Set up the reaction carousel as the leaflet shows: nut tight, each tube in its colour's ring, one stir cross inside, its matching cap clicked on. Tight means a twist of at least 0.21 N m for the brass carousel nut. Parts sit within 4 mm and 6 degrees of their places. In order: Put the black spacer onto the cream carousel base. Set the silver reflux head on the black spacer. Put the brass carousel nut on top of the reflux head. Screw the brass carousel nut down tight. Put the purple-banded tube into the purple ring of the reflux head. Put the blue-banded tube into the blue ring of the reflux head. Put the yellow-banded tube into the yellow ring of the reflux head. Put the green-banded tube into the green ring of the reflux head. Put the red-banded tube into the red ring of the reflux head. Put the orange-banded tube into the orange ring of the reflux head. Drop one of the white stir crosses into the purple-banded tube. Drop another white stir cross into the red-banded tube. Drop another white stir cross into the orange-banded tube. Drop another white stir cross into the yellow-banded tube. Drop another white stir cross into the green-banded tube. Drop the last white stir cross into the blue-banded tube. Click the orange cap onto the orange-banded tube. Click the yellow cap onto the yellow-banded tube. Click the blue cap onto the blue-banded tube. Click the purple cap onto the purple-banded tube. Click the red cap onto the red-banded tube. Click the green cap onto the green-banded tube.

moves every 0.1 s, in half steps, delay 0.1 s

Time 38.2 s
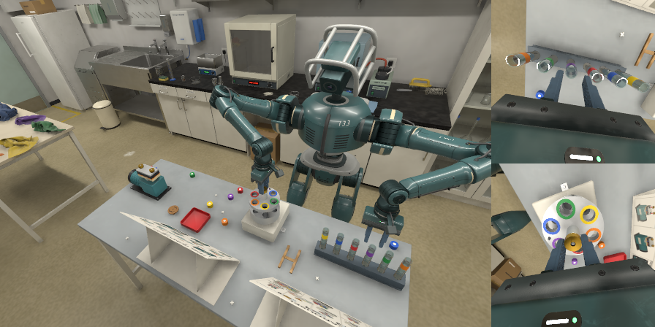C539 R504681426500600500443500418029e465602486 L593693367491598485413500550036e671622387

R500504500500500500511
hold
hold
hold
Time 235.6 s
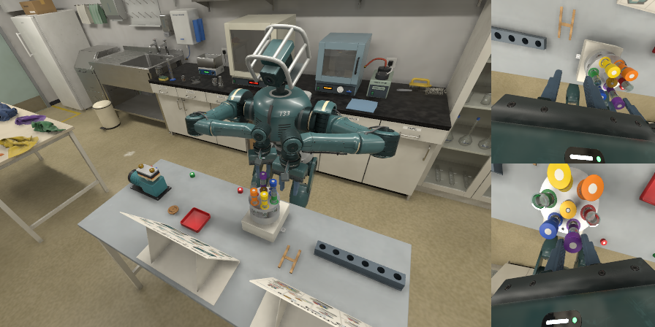C539 R504673439500600500400500499030e436623472 L524660403500600500415500553041e599617409

R500514500
R500512502
R500510502
R500510500
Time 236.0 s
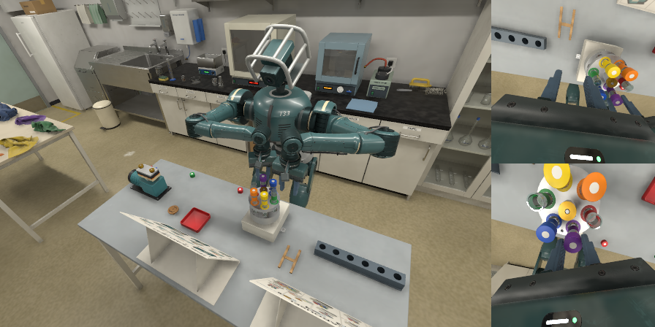C539 R504676439500600500400500499030e436625472 L524660403500600500415500553041e599617409

hold
R500502500
hold
hold
R500508500
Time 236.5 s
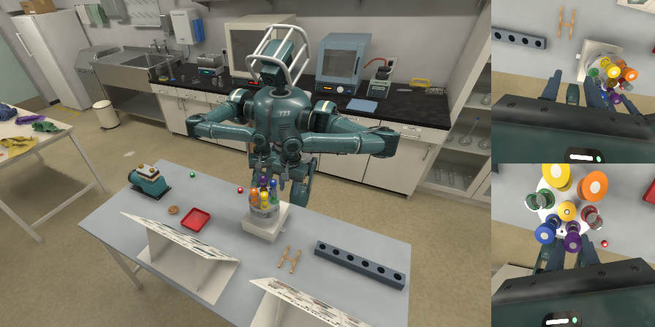C539 R504677439500600500400500499030e436626472 L524660403500600500415500553041e599617409

R498516500
R498520500
R500528500
R500528500
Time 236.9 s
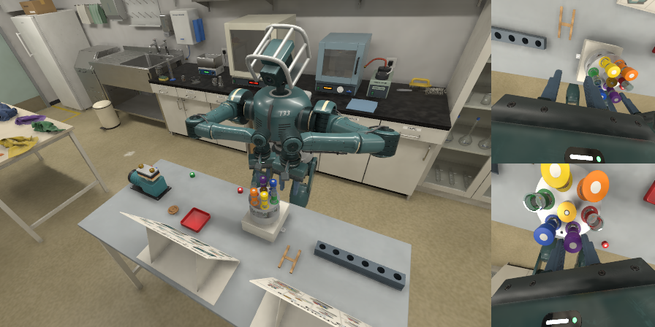C539 R504678439500600499400500499030e436626472 L524660404500600500415500553041e599617409

hold
R498516502
R498506502
R498496500
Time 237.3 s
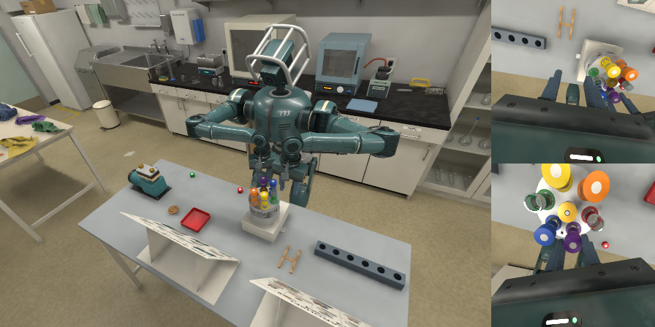C539 R504678439500600499400500499030e436626472 L524660403500600500415500553041e599617409

R498486502
R500486502
L500500500
hold
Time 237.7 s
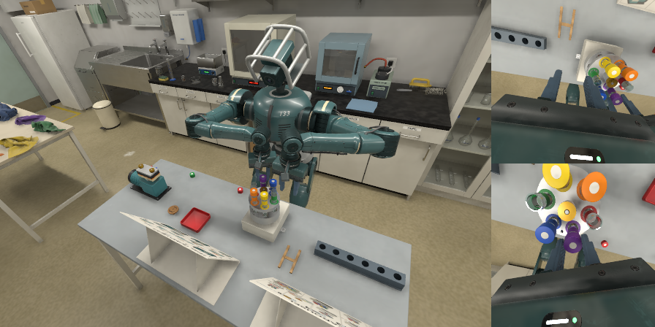C539 R504676439500600500400500499030e436626472 L524660403500600500415500553041e599617409

hold
R500506500
R500510500
R500510500
R500506500
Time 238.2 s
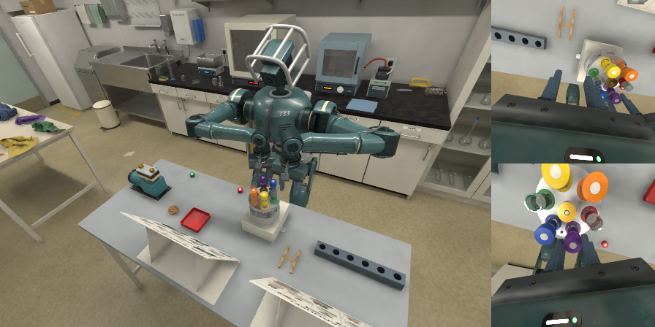C539 R504678439500600500400500499030e436626472 L524660403500600500415500553041e599617409

hold
hold
R500502500500500500511
hold
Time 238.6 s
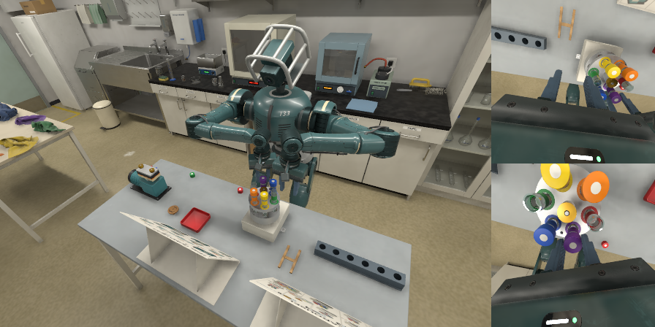C539 R504678439500600500400500499030e436626472 L524660403500600500415500553041e599617409

hold
hold
R500496500
R500476502
R496458504
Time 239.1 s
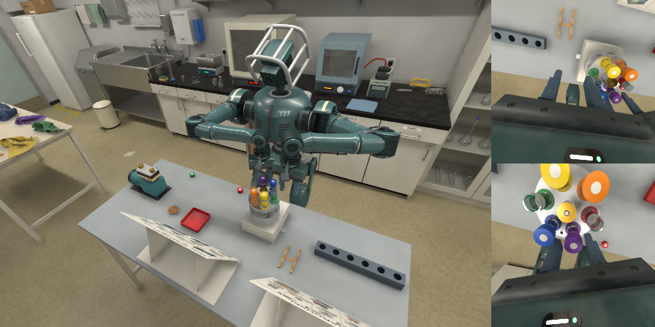C539 R504678439500600500400500499041e436626472 L524660403500600500415500553041e599617409

R478464515
R457480533e457486533 L498500504
R437506550e437500548 L483504522500504500500
R424526562e424514562 L469508543500510500500
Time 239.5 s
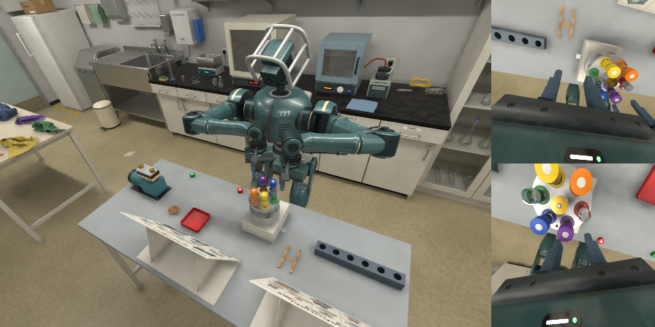C539 R499671443500600500400500499041e431623476 L524660403500600500415500553041e599617409

R418538564502504500500 L456512565500516500500
R420540564502510500500 L448514579500520500500
R428538558500522500500 L444514584500522500500e434486492
R434536554500532500500 L442514586500522500500e426482496
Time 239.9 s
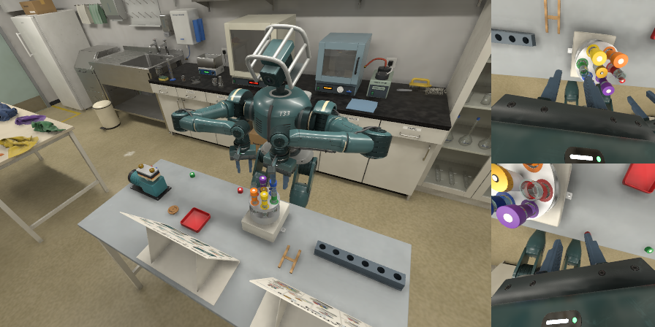C539 R480679458500600500400500505041e411629495 L514663419500600500423500564041e586615407

R437534550502536500500 L442516586500522500500
R439532548502538500500 L442516584502522500500
R439532548500538500500 L444516584502522500500
R439530548500536500500 L444514586500522502500
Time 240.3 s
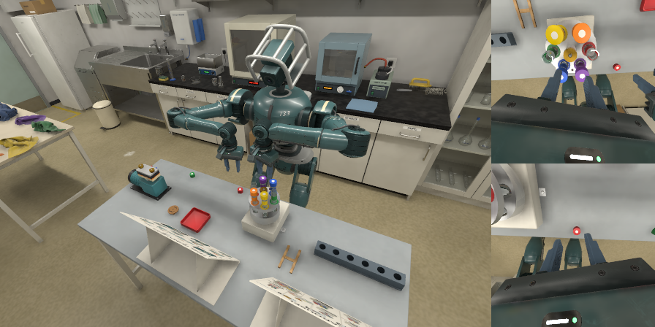C539 R468686467500600500404500529041e404632509 L503666436501600500433501574041e572613407

R439530550502536500500 L442514586500522502500e407490521
R439532550500538502500 L442516584502522500500e407492527
R439532548500538502500 L442522582500522500500
R439532548500536500500 L444528582500522502500
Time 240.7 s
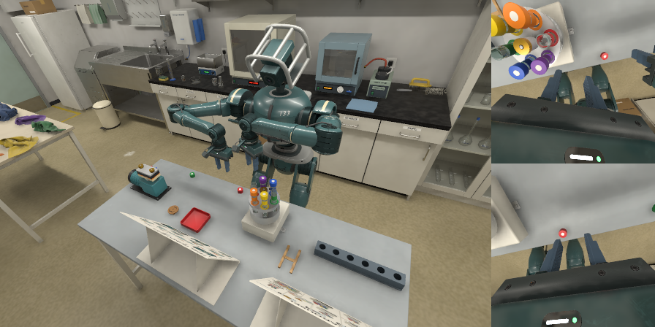C539 R454693478500600500416500555041e399636530 L491670455501600500446500584041e552611411

R439530550500536500500 L448538579500522502500
R439530550500538500500 L450550573500522500500
R439532548500538500500 L458566563502522500500
R439532548502536500500 L465580553502522500500
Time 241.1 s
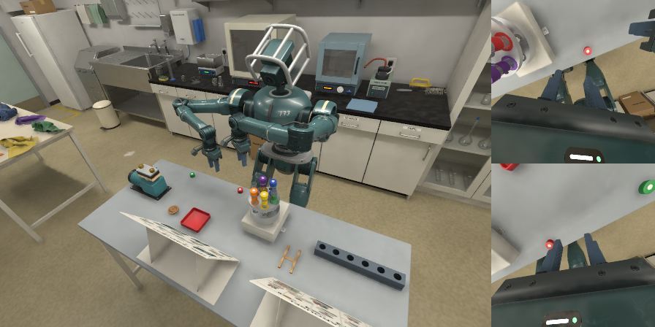C539 R439701491500600500438501578041e402639559 L478680474501600500463501593041e529618422

R439532548502536500500 L475590539500522502500
R437532548500536502500 L483598528500522502500e465548521
R437532550500534502500 L492602514500522500500e476548515
R435534552500530500500 L496602506500522500500e484550510
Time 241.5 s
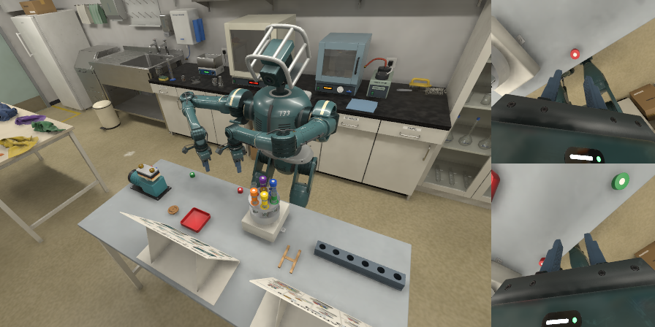C539 R427707500500600500459500591041e407638571 L473697482500600500477500597041e521626426

R428538558500520500500 L498600502500522502500
R424540560e533494551 L500596500500522502500
R426546560e525498537 L502578500500516500500
R430550554 L500554500500510500500
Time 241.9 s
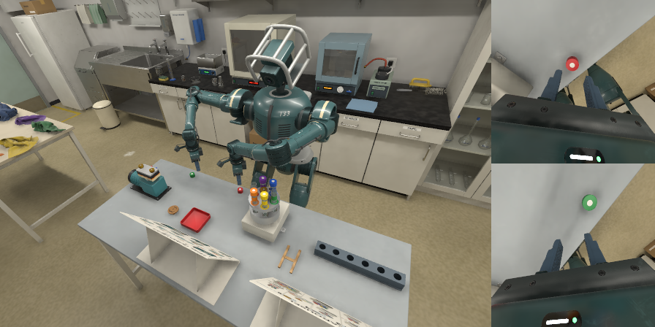C539 R411716512500600500473500596041e415636584 L472720483500600500494500600041e518637429

R451550539 L500526500500506500500
R473546523
R490526510
hold
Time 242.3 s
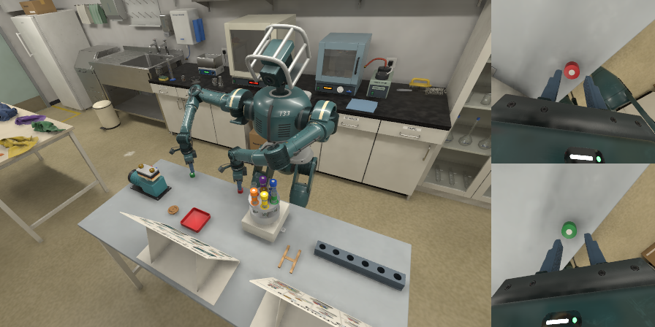C539 R400726521500600500473500596041e416636586 L472727483500600500499500600041e517641430

L500500500
hold
R500500498
hold
L500510498
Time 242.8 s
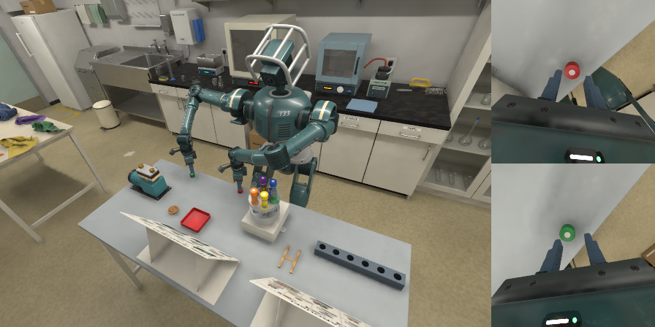C539 R400727521500600500473500596041e416636586 L472727482500600500499500600041e517641430

L498526496e508538496
L498536496e510548496
L500536498e508542500
L500526500e506528500
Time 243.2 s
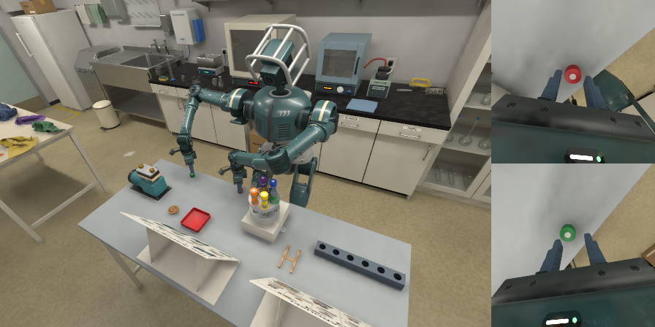C539 R400727521500600500473500596041e416636585 L472732482500600500499500600041e518648430

L500512500e504516500
Le500502500
hold
hold
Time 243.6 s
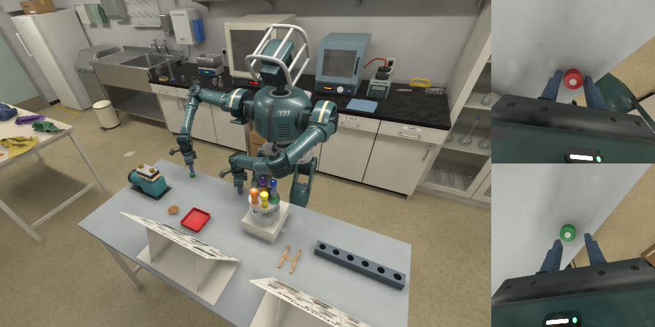C539 R400727521500600500473500596041e416636585 L472735482500600500499500600041e519652430

L500500500500500500460
hold
hold
hold
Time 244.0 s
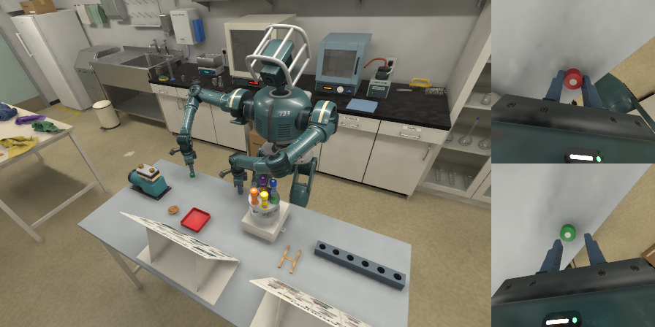C539 R400727521500600500473500596041e416636586 L472735482500600500499500600031e519651430

hold
hold
L500486500500498500500
L500460500500494500500
L502432494500486500500
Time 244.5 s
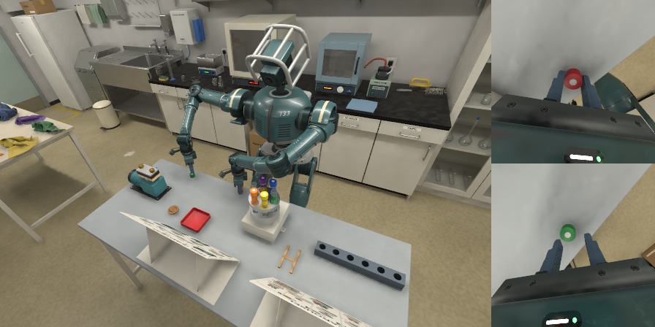C539 R400727521500600500473500596041e416636586 L472733482500600500498500600030e519649429

L504412486502478500500
L509402474500474500500
L515402464500474500500
L519406457500474500500
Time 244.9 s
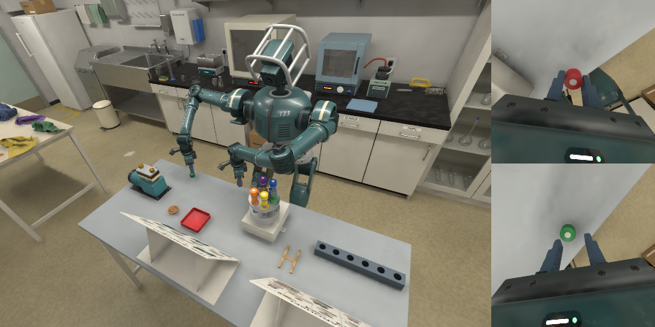C539 R400727521500600500473500596041e416636586 L474713478500600500481500598030e524637423

L523410447500472498500
L526416441500472498500
L528422435500474498500
L530426429500474500500
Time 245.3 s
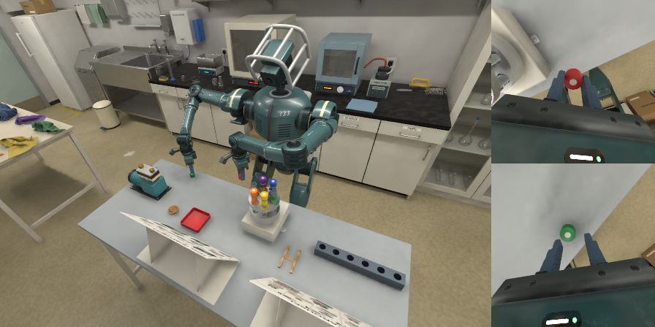C539 R400727521500600500473500596041e416636586 L478696467500600500464500593030e533629416

L532428427500472500500
L532430425500472498500
L532432425500474498500
L532436425500474500500
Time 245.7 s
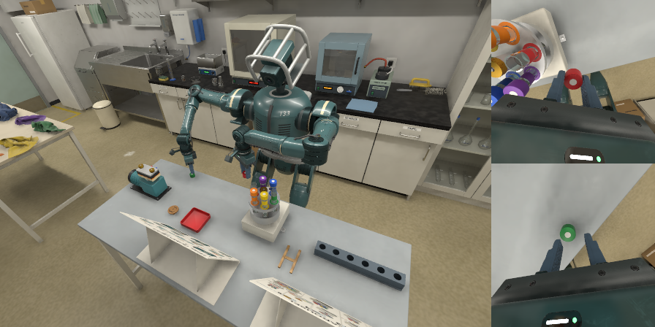C539 R400727521500600500473500596041e416636586 L485680451500600500446500584030e548621410

L530444427500476500500
L526464439500480500500
L517494458498486498500
L509510478498492498500
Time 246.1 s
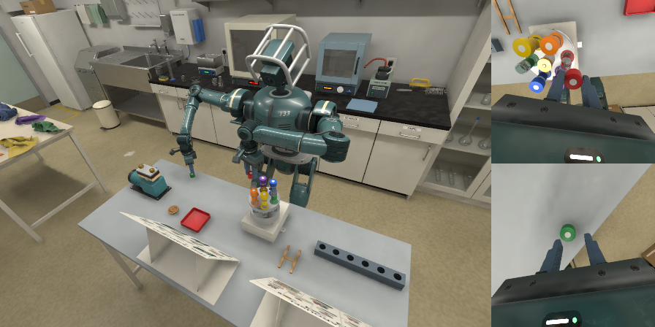C539 R400727521500600500473500596041e416636586 L492668435500600501431499572030e562617407

L504508492500496500500
hold
hold
hold
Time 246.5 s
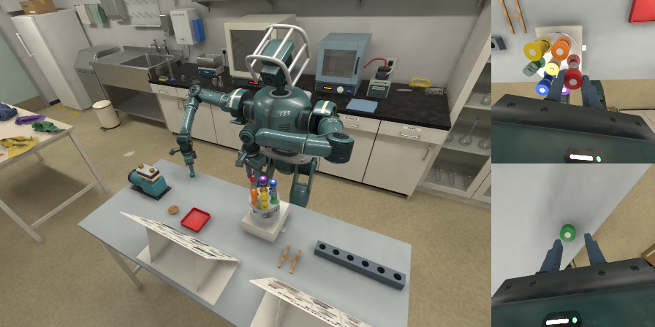C539 R400727521500600500473500596041e416636586 L493669433500600500429500570030e563618406

hold
L500514502
L498526502
L498526502
L500518500
